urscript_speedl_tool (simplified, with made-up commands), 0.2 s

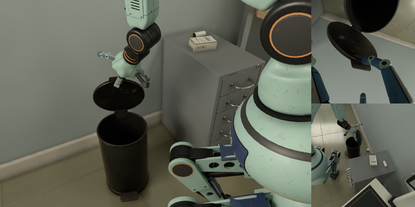R -136 474 750, -41 82 40, -89 -26 -38, 138, tips 0 -112 126, 7 1 143, -98 56 127. Camera 1005, 0 61 79, 100 0 0

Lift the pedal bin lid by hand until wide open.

speedl(in_tool([-0.156, -0.027, 0.043, 0.12, -0.08, 0.00]), a=5)
rq_move(8)
set_thumb([0.000, 0.000, 0.000])
set_index([-0.033, 0.004, -0.002])
set_middle([0.000, 0.000, 0.000])
